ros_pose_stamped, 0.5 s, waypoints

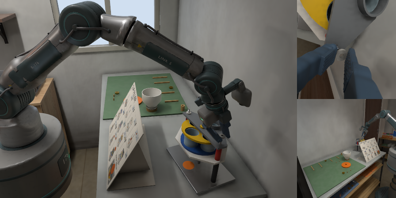R 768 -180 248, 38 10 -92, 89 21 39, 19. Base. Camera 424 -748 733, 12 86 -49, 99 -15 -1
pose: {position: {x: 0.7679, y: -0.1803, z: 0.2478}, orientation: {x: 0.609, y: 0.768, z: 0.160, w: 0.122}}
gripper: {position: 0.0186}
base: {forward: 0.0000, left: 0.0000, turn_left: 0.000}

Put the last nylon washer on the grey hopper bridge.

pose: {position: {x: 0.7669, y: -0.1792, z: 0.2441}, orientation: {x: 0.608, y: 0.768, z: 0.159, w: 0.124}}
gripper: {position: 0.0140}
base: {forward: 0.0003, left: -0.0003, turn_left: 0.000}
